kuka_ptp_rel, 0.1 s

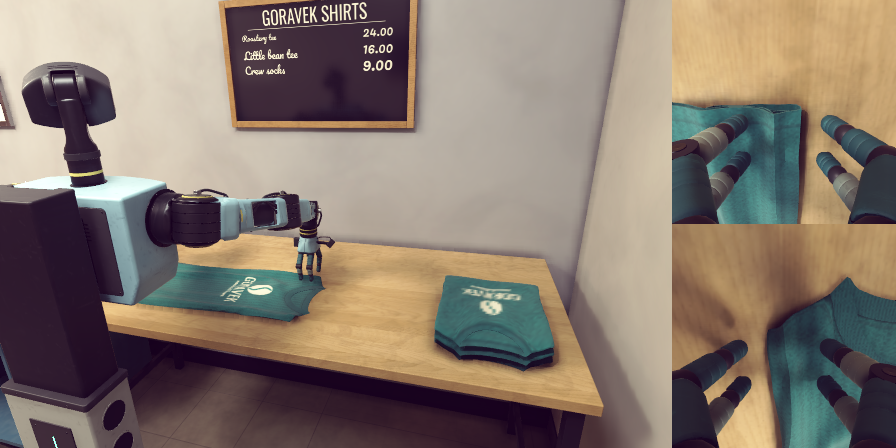R joints 78 21 -100 35 96 -75 -166, 610 -265 28, -5 0 -100, -100 0 5, 60, tips 18 -38 131, 19 38 131, -19 38 131, -19 -38 131. L joints 61 28 -53 43 -123 88 8, 593 330 28, -5 0 -100, 100 1 -5, 60, tips 19 39 131, 19 -38 131, -19 -38 131, -19 38 131. Torso joints 711. Base. Camera -613 -737 668, 90 27 -34, 28 -96 -3

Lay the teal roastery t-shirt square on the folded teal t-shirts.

R: PTP_REL {A1 0.18, A2 0.32, A3 -0.04, A4 0.71, A5 -0.21, A6 0.21, A7 0.40}
R: GRIP(59.8)
L: PTP_REL {A1 -0.43, A2 0.70, A3 0.17, A4 1.48, A5 0.05, A6 -0.17, A7 0.54}
L: GRIP(60.2)
